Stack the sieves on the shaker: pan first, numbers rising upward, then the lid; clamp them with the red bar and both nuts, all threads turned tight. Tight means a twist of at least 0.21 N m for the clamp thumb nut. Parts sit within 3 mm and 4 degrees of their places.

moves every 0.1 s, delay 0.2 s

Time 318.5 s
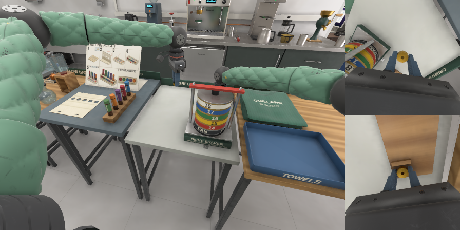C538 R566636438500600500597500475029e615546325 L505590428500600500474500597028e391517373

hold
hold
R500489499 L503491494500492500500
R501478498500498500500 L507483489500484500500
R503464491500486500500 L511475483500475501500e513486501
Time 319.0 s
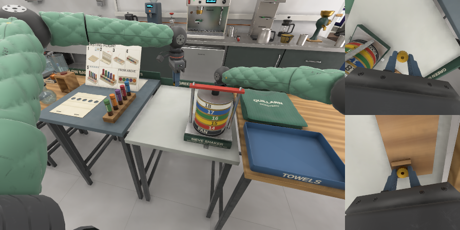C538 R566635438500600500597500475029e615545324 L505589427500600500470500595028e391517373

R504455484500473500500 L515470478500467501500e516481500
R506449478500465500500 L519468475501463500500e516480499
R506446475500462500500 L519471473500463500500e516482499
R506448474500462500500 L518475473500464500500e516482499
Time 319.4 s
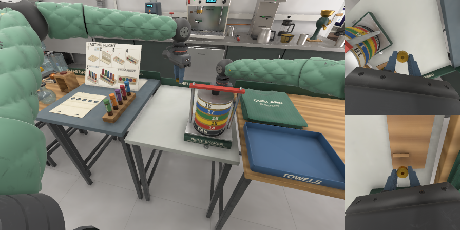C538 R567620433500600500600500503029e622535319 L510579420499600500436499577028e394508371

R505448473499462500500 L519477472500463500500e517481499
R506449471499462500500 L519481471500465499500e517483499
R505450470499462501500 L517487471500468499500e516485499
R505451468499461501500 L513493476500476500500
